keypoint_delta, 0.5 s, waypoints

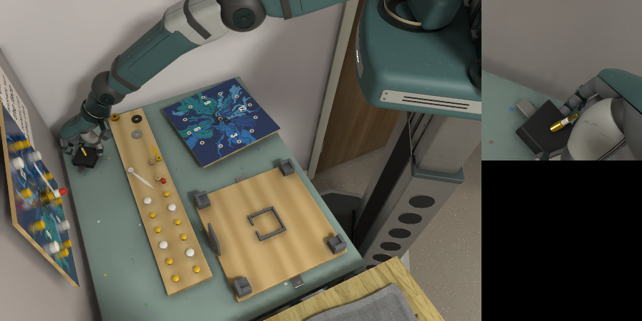R -411 820 638, 0 100 -3, -100 0 -1, 34, tips 15 12 124, 15 80 125, 6 44 73. Base. Camera 840, 0 80 60, 100 1 0

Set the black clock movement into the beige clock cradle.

R513505528461493435495492460t500512499i500489499m500500494 B500500500
